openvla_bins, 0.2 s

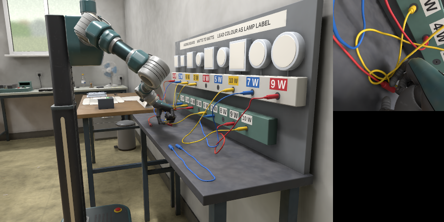R 7 73 1279, 18 98 -13, 91 -11 39, 10, tips 18 29 106, 18 64 105, 6 44 74, -10 40 66, -21 39 59. Base. Camera 1085, -3 -98 -18

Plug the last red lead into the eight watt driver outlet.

126 129 127 128 128 128 14 128 132 128 128 126 127 128 128 128 128 128 128 128 128 128 128 128 128
